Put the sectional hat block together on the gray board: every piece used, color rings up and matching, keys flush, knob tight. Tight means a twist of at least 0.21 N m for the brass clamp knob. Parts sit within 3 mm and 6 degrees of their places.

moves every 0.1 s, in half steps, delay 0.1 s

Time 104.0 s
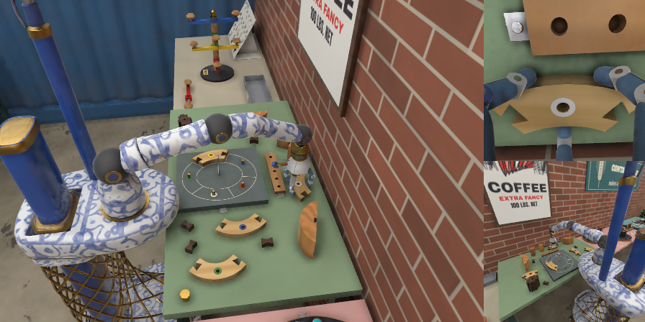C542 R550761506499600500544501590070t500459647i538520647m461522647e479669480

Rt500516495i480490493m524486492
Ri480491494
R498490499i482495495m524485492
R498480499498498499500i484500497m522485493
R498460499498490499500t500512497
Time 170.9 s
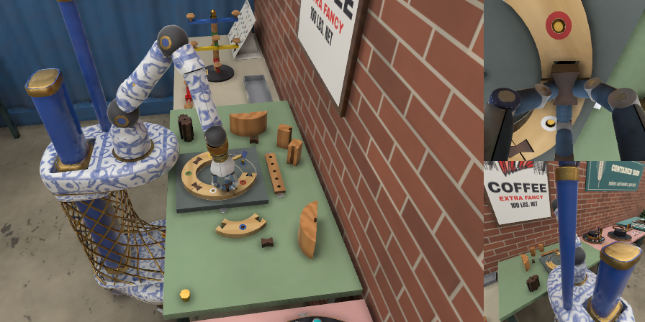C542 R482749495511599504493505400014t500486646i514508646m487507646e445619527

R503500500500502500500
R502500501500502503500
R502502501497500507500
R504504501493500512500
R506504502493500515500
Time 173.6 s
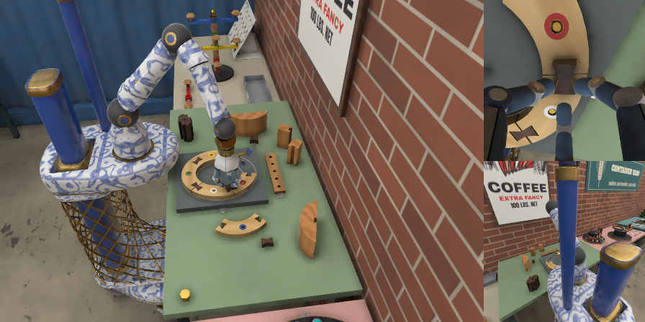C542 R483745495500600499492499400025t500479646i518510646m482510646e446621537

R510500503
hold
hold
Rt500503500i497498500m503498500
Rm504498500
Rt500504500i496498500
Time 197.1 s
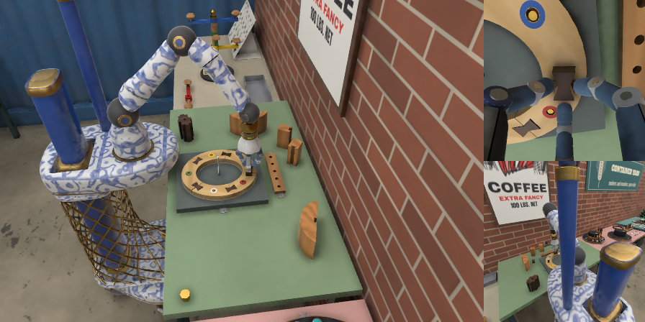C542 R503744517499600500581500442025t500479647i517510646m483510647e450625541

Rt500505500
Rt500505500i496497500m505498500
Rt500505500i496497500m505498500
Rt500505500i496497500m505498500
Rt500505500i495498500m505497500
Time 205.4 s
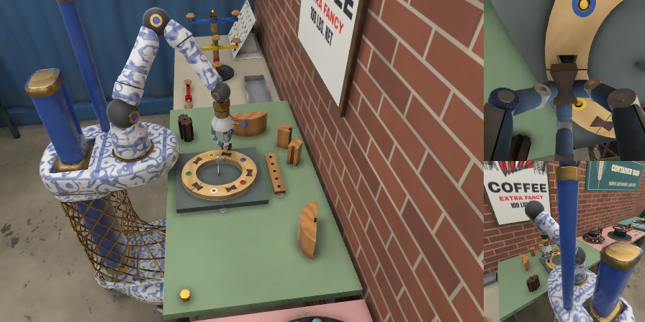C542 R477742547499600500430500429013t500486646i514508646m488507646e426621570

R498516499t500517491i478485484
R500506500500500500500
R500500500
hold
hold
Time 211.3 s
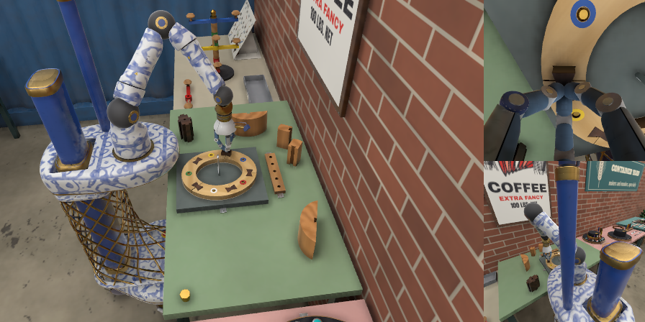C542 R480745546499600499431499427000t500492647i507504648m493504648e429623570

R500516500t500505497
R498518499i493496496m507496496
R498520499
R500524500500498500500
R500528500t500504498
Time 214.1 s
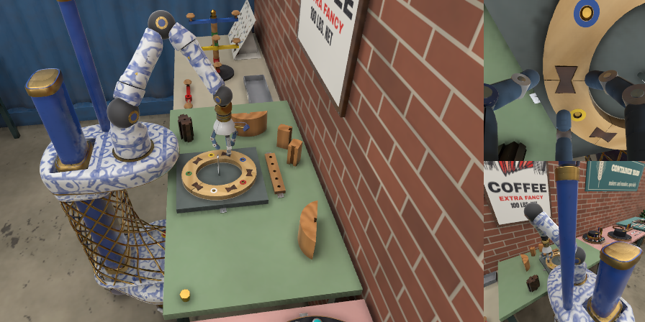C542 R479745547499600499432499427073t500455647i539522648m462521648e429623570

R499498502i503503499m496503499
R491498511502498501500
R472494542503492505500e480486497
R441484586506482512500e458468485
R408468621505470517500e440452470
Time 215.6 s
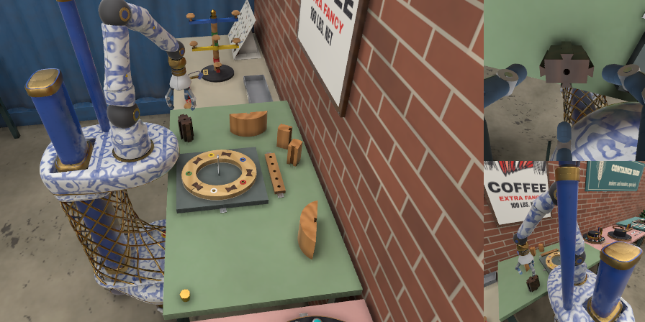C542 R433720594500600500488500401088t500448647i545526646m455526646e399602545

R501514498
R501530498
R501544496
R501548496
R501542496500500500500
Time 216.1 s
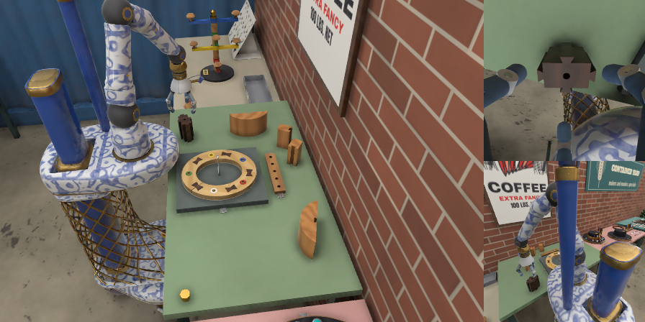C542 R433726593500600500487500401088t500448647i545526646m455526646e400603549

R501532498
R500518497
hold
R500500500
hold
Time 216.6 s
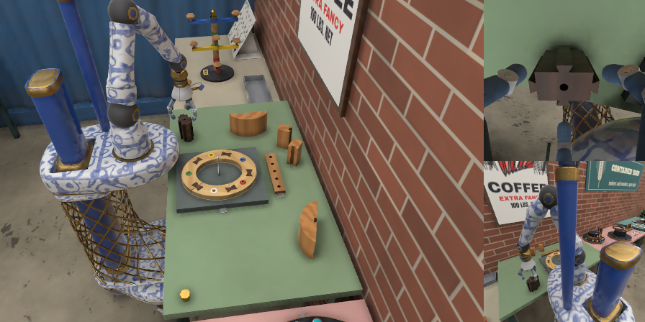C542 R433733593500600500487500401088t500448647i545526646m455526646e402605554

hold
hold
R500512500
R502526501498502499500
R502530501
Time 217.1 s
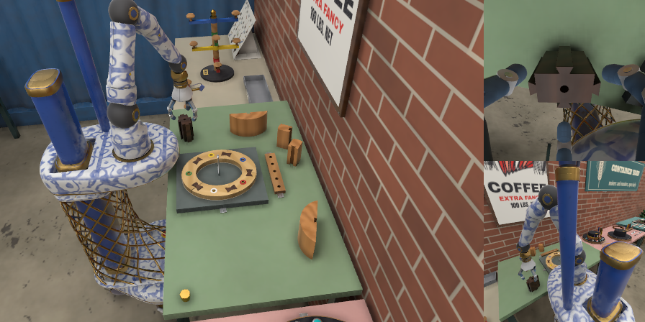C542 R433735593500600500487499401088t500448647i545526646m455526646e403606555

R500528500500500500500
R498526499
R500522500
R500512500
hold
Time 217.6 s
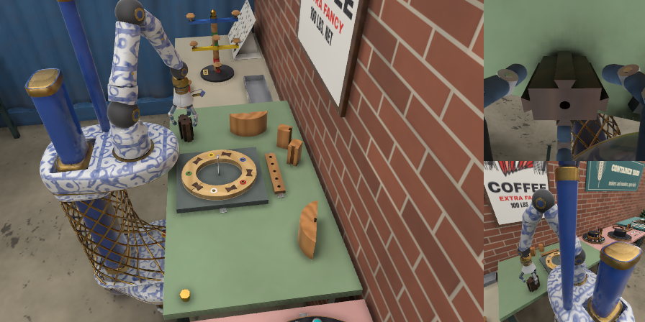C542 R433742593500600499487499401088t500448647i545526646m455526646e405609562

hold
Rt500503500i498498500m503499500
R500500500t500508500i493495500m507496500
Rt500512500i490494500m511494500
Rt500512500i490494500m510494500
Rt500507500
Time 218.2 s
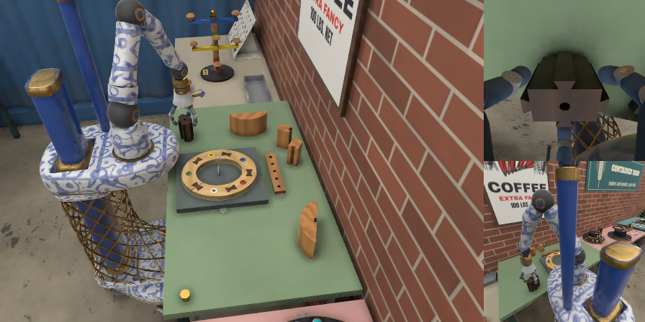C542 R433742593500600499487499401075t500455647i539523647m460523647e406609562

Rt500507498i491495498m510494498
Rt500515495i481491494m521487493
Rt500521493i474488491m529482489
R500498500i478491493m529481489
R500490500t500519494i476495492m534478485
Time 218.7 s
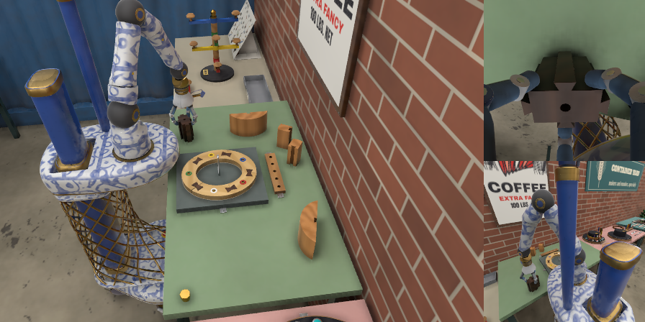C542 R433742593500600499487499401059t500464645i531513645m463522647e406609562

R500480500500498500500t500517495i479502494m531478488
R501462498500490500500i479504494
R505444494500482500500i479505494m530477487
R517440473500474500500
R530444447499466502500t500513496i480505494
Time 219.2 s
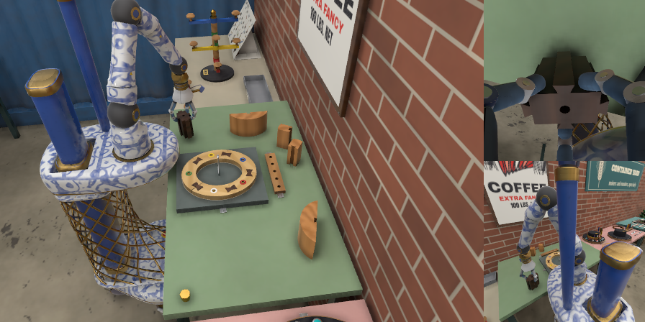C542 R434733592500600499496499400054t500469644i525511644m460523647e403605552

R539452429499464502500
R544458420499464502500t500514495i483492492m535481487
R546460417497462500500
R548460418497462500500
R549460416497464500500t500511496i486501496m532480489
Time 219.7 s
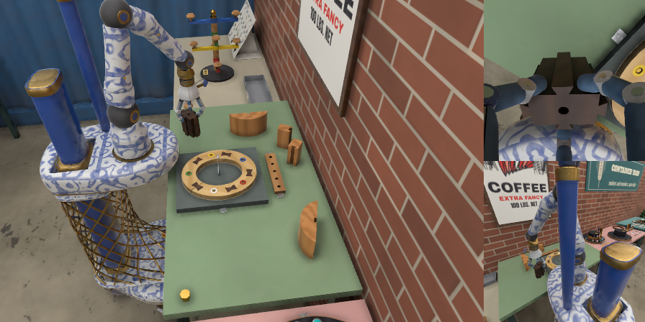C542 R444722575499600499526499403051t500471644i524507643m460524647e401601538

R549460416497464500500t500508497i488506498m527479491
R546460417497462500500t500506498i490509499m524480492
R548460418497462500500t500505498i491510499m522480493
R549460416497464500500t500504499i492510500m522481494
R549460416497464500500i493510500m522482494
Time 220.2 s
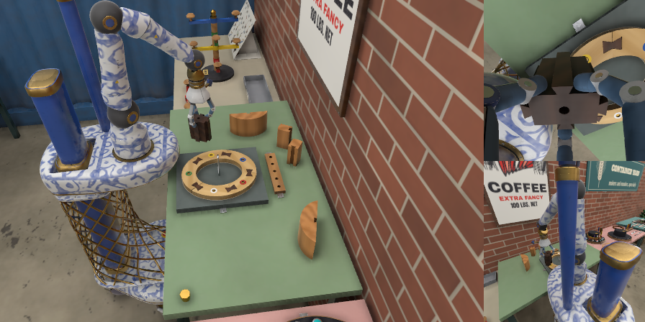C542 R457710550498600498560499420051t500471644i523507643m459523647e397600526

R548462418497464500500
R548462418496462499500
R547462419496464499500
R543468427497466500500
R531496448497470500500
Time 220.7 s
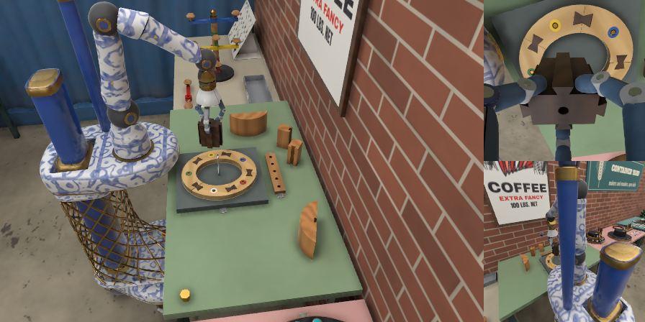C542 R468701531499600497581499442052t500471645i523508643m458522647e398600525

R519524469498474499500
R508532486498480499500i492509499m524483493
R501526496498488499500
R500514500
R500506500i494501498m527487493
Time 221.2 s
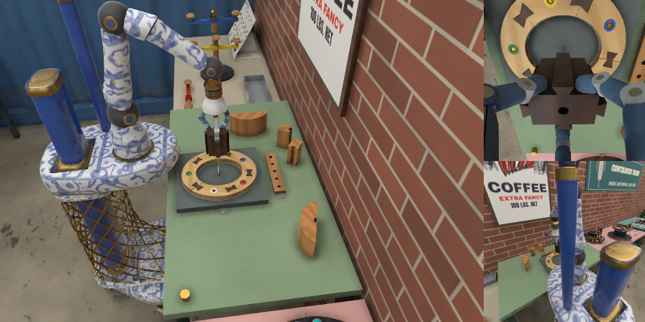C542 R473705523500600496592499460052t500471645i522509643m457522647e403601528

R500500500
hold
hold
Ri492504498m523484493
R500500500500502500500i492505499m522484494
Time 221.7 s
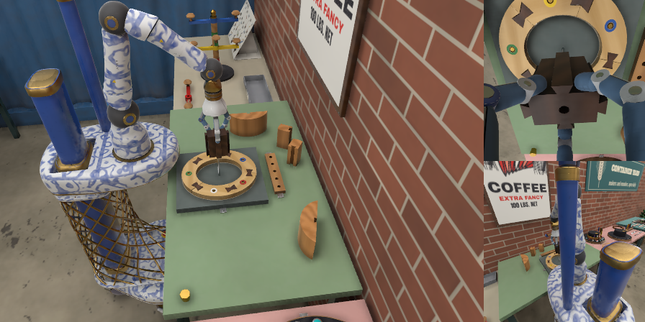C542 R473706523500600496592498460052t500470645i524507643m460524647e404601529

R497502500498506499500m521483494
R497504500500506497500i492506498
R497506500501504498500
R498508499t500504498m521484494
R500508500
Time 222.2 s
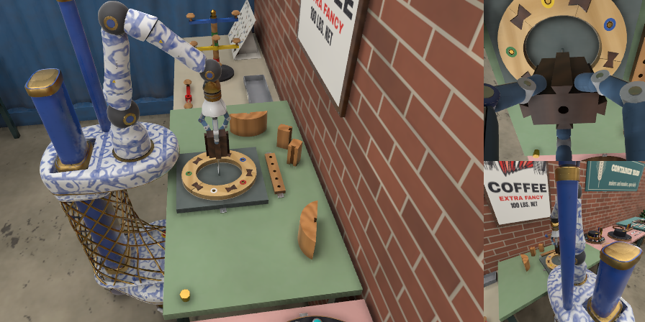C542 R473707523501600496590497457052t500470645i524507643m459523647e404601528

R500508500t500506498i491506499m523483494
R500510500t500508497i489505498m526482492
R500510500t500511496i486503496m529481490
R500508500i487503496
R498504499t500509497i488504497m528481491
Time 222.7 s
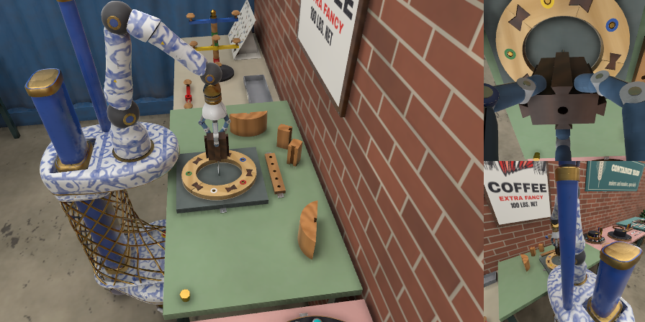C542 R473710523501600496590498457051t500470644i523507643m458522647e405601530

Ri489505497
hold
hold
R502516501
R502534501t500508498i489506498m527481492
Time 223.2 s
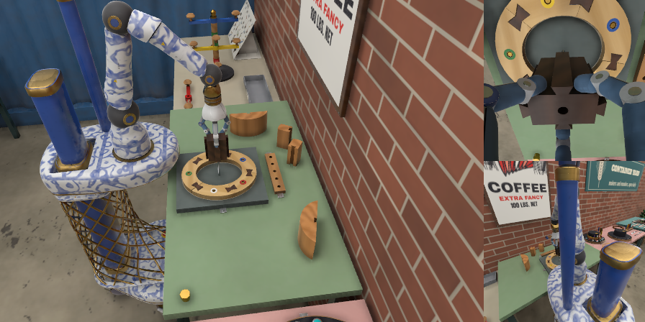C542 R473712523501600496590498457051t500471644i522507643m458522647e407601531

R500544500
R498546499498498499500
R498548499
R500548500t500506498i491506498m526482492
R500548500m525482492
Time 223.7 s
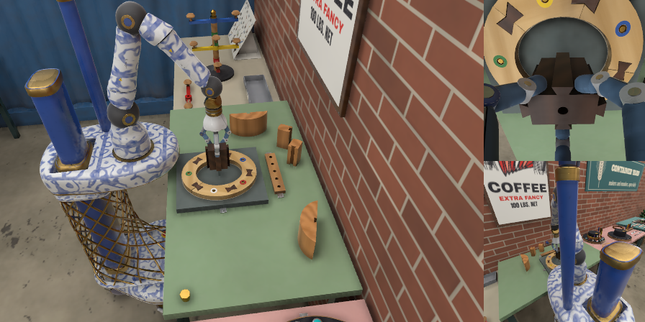C542 R473724523501600495591497458051t500471644i522508643m458522647e414603535

R500546500t500505498i492507498e540516524
R500534500e531516522
R500526500i495501498m527488493e522512510
R498518499i494501498m528487492e517508501
R500514500t500506498i494500498m528487492e514506501
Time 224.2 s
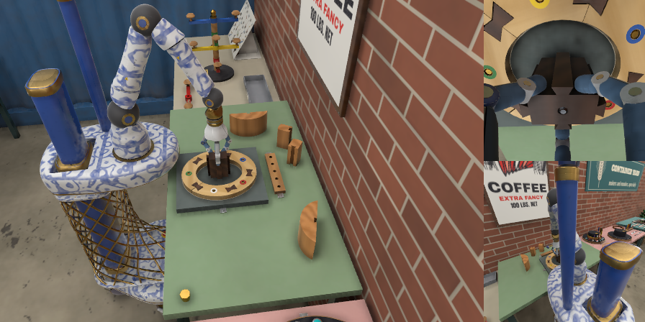C542 R473734523501600495591497458052t500470644i523507643m458523647e423607540

R500508500t500499500i500504501m520489496e507504501
R500502500t500487502i511514503m505496499
Rt500479503i519519504m496501500
Rt500479502i520520503m494502500
Ri516514500m494504499
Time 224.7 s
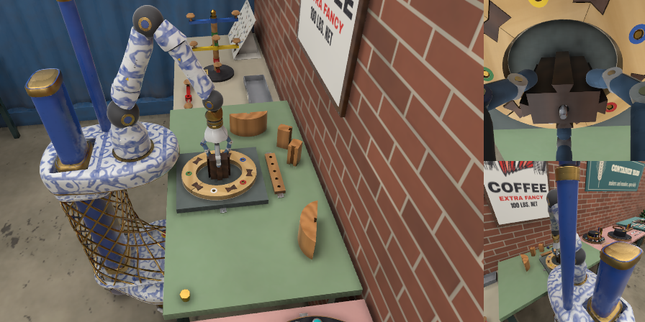C542 R473736523501600496591497458079t500452647i539522647m457524647e425608540

Rt500495500i507505500
Rt500500499i501501500m499501500
Rt500501500
hold
Ri499499500
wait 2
R500486500
R500472500
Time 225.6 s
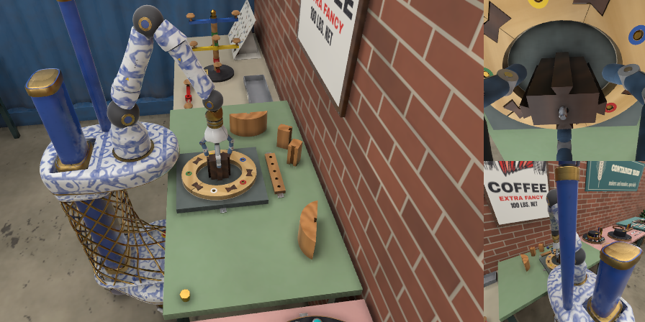C542 R473736523501600496591497458089t500448647i545526647m454526647e425608540

R498466499
R500462500
R502454501499514502500
R505450504499528502500t500502500i498499500m502499500
R522460515502540501500t500508500i493496500m507496500
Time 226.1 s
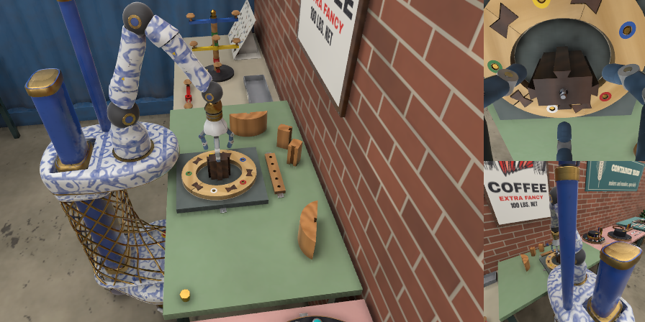C542 R473727523501600495589497455089t500448647i545526647m454526647e417605538

R543474529502548501500t500503500i498499500m502499500
R559490542502552501500t500506499i491495499m508495499
R568500549500552500500t500502500i498499500m502499500
R571506552501552498500t500505500i496497500m504498500
R571506552501552498500i496497500m504498500
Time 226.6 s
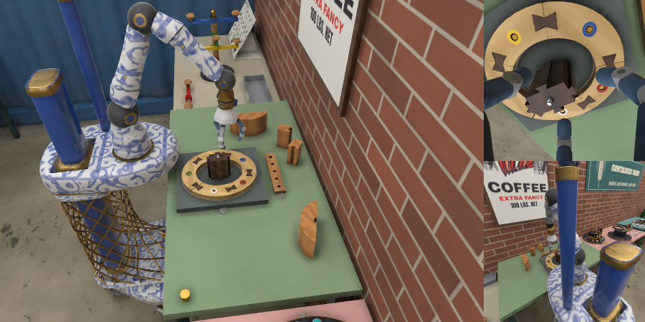C542 R484721531498600496562498421074t500455646i538522646m461522647e422608545

R572506550501552498500t500512498i484491497m516491497
R572506550501552498500t500501500i499500500m501499500
R572506550503552497500t500499500i502501500m499500500
R571506552503552497500t500496501m494503501
R570506551503552497500
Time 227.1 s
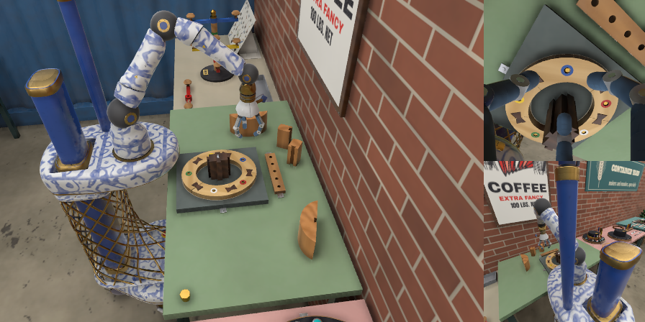C542 R504722545497600497518497402061t500460646i532519646m467519646e435619558

R572506550501552498500
R572506550501552498500
R572506550503552497500
R572506550501552496500
R572506550501552496500
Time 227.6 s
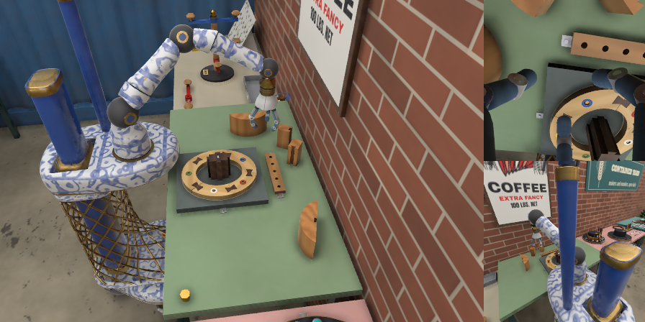C542 R523724559497600499470498405066t500459647i535520646m464520646e447635565

R572506550503552497500
R568510547503552497500
R554522535500550497500
R538534526500546497500
R524534514503536497500
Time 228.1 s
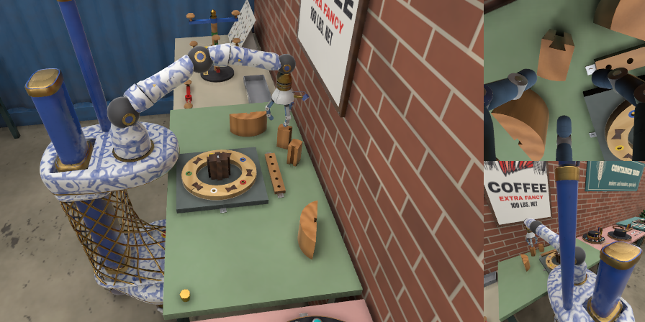C542 R540727571498600499430498429066t500459647i535520646m464520646e460655564

R512528504503524497500
R503516500501512498500
hold
hold
hold
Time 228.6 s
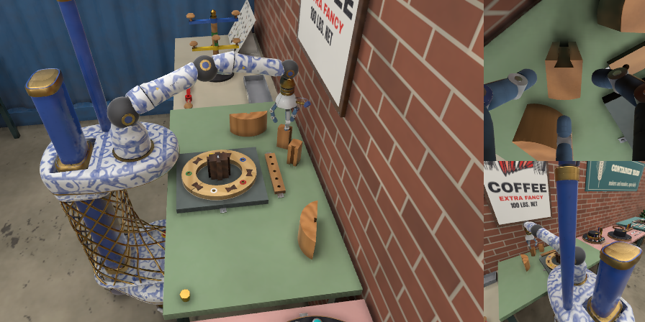C542 R543733573499600500417499444066t500459647i535520646m464520646e463662563

R500500500
R500502500
R500512500
R500524500500498500500
R500530500
R500530500
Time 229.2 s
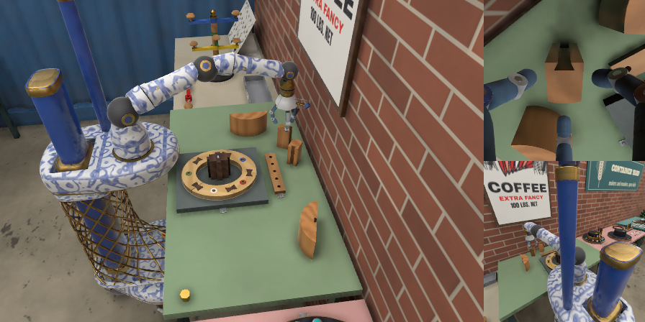C542 R543737573499600500418499443066t500459647i535520646m464520646e464663564

R500528500
R499522502
R500512500
hold
R498500499
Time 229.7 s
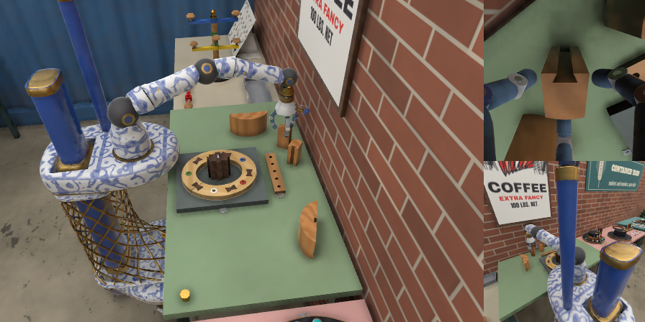C542 R543742573499600500418499443066t500459647i535520646m464520646e464665564

Rt500503500i498499501m502499500
Rt500509500i493496501m507496500
Rt500512500i490495500m510494500
Rt500512500i489494500m510494500
Rt500506500i490495500m510495500
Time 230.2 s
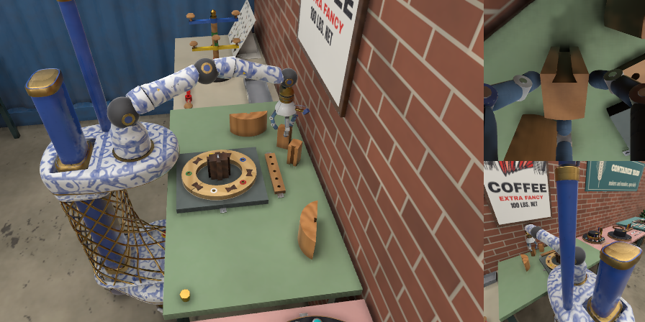C542 R543742573499600500418499443053t500466647i531517647m469517646e464665564

Rt500507497i491494497m508496497
Rt500515493i481488490m518490491
Rt500523489i474483484m526485485
R500498500i475483486m524486488
R500490500m521488490
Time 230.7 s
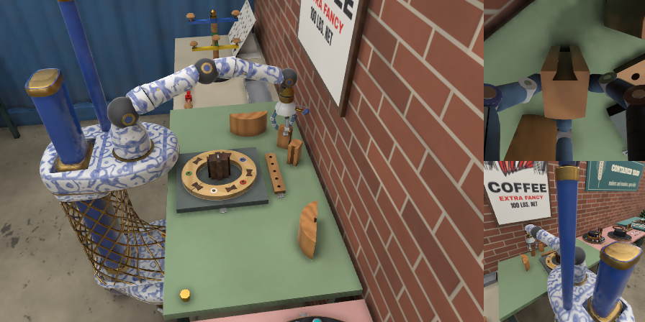C542 R543742573499600500418499443043t500470646i526517646m476514645e464665564

R500482500t500521492i476482487
R500462500500496500500
R495446496500492500500e489476504
R475440483498490499500
R451444468498488499500t500521491i477481486
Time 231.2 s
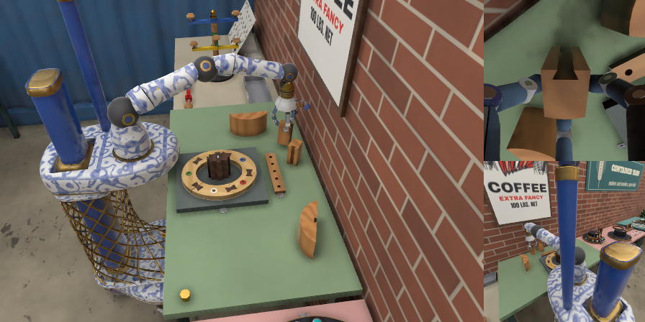C542 R542734573500600500420499440043t500470646i526517646m476513645e461658566

R429452458500488500500
R418462449498488499500
R413468446498486499500
R411468444497486500500i477480486
R411468444499488502500
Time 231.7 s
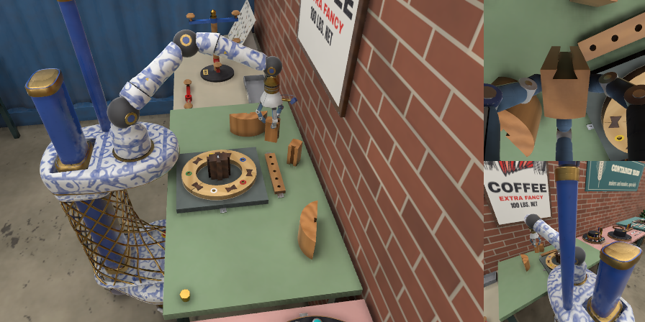C542 R523723561502600500427501431043t500470646i526516646m476513645e443633569

R413468446499488502500
R413468446499486502500
R416468445497486500500
R413468446497486500500
R413468446497488500500
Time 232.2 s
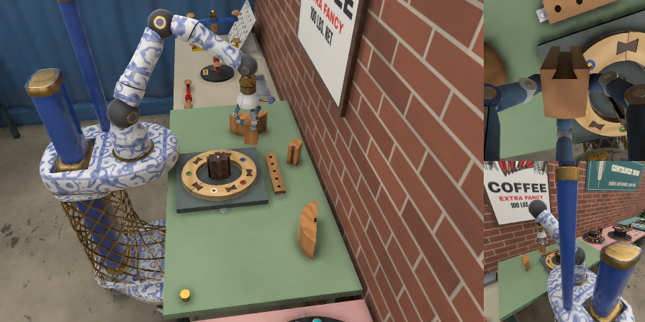C542 R500715546503600500436501423043t500470646i527516646m477514645e424614560

R414468444499488502500i477479486m519489491e427448447
R416468445499486502500
R414466447497486500500
R414466447499488502500
R424476454500490503500e431476298
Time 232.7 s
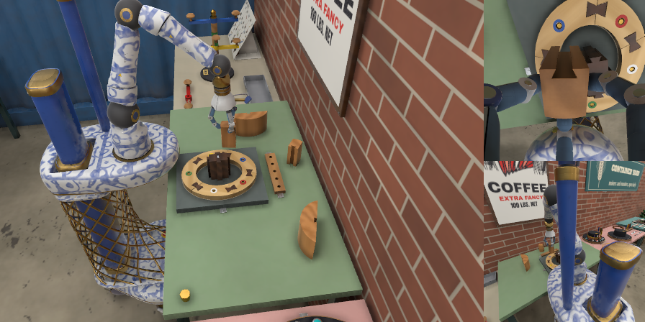C542 R477706532504600499446502416043t500470646i527515646m477514645e402601536

R442484461499490502500
R452478464498492499500m517489492
R440476462498490499500
R429478454498488499500e420536398
R443502459498488499500e440530431
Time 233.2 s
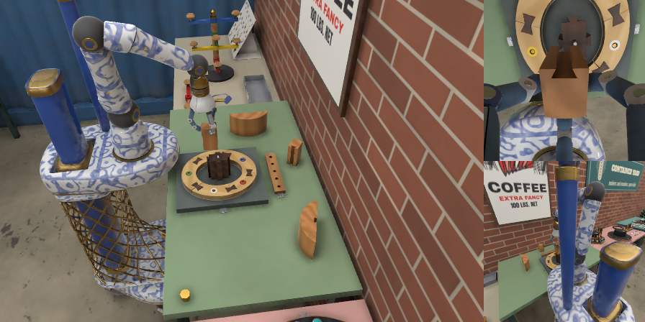C542 R462701523504600500453502412043t500470646i527515646m477513645e390603501

R468534479500490500500e482512475
R488546496499492502500e510498503
R498536499e517494511
R500518497i476479486m516489493
R498506499
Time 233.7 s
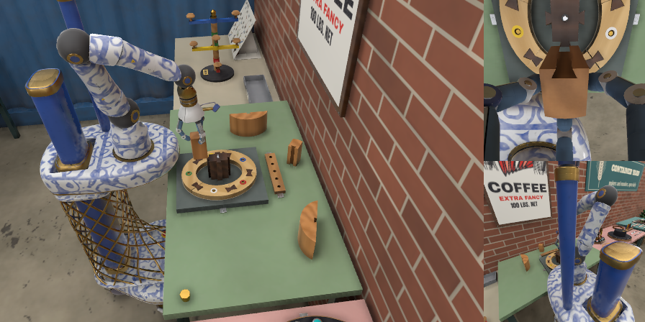C542 R454709518504600500460502408043t500470646i527515646m477513645e384606494

R500500500
hold
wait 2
R502500501m515489493
R507502501500500503500
R510504500502500504500
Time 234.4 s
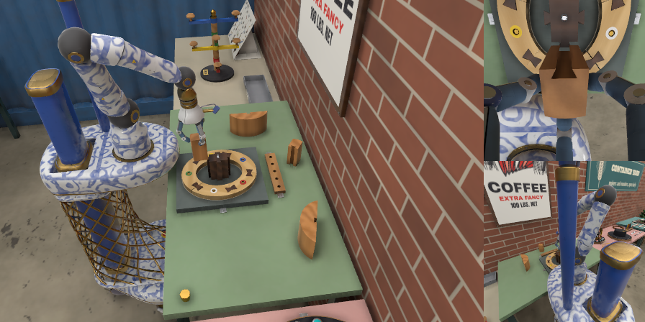C542 R454709518504600500460502408043t500470646i527515646m477513645e384606494

R506508499
R500510500
R500508500t501522491i476478485m514490494
R500508500
R500510500
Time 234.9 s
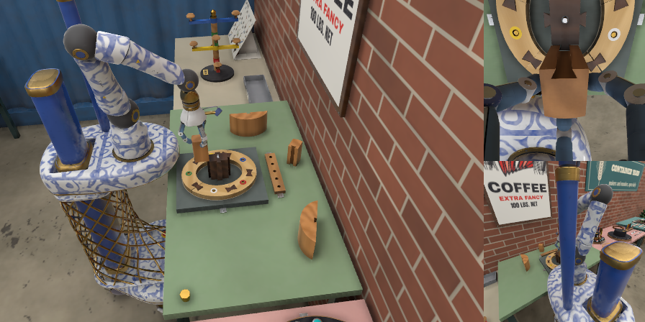C542 R455711518503600501460502408043t500470646i527515646m477513645e388605496

R500498500t501522491i478479486
hold
hold
hold
hold
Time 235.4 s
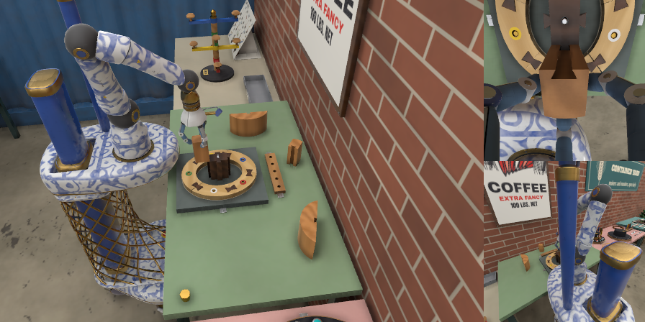C542 R455711518503600501460502408043t500470646i527515646m476513645e388605497

hold
R500496500t501522491i478478486m513490494
R500492500
R500492500
hold
hold
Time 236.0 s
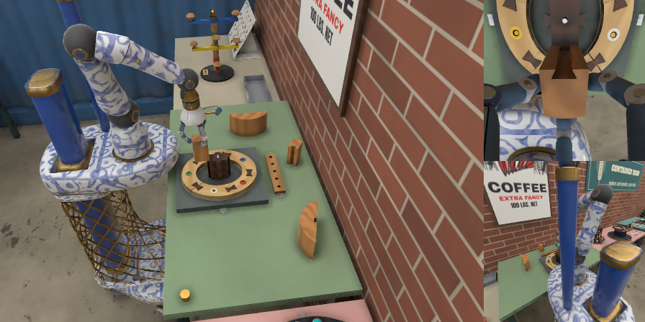C542 R455710518503600501460502408043t500470646i527515646m476513645e387605496

hold
R498500499500500503500t501522491m512491495
hold
R501500498500500503500
R500502500
R500504500
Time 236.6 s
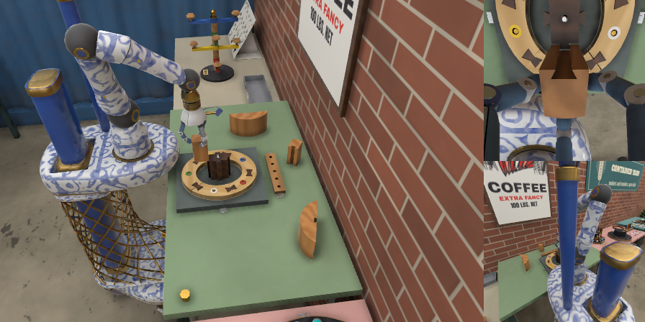C542 R455711517501600501460501408043t500470646i527515646m476513645e389605497

R500506500
R500508500
R500508500
R500510500
R500522500t501522491i478477486m511491495
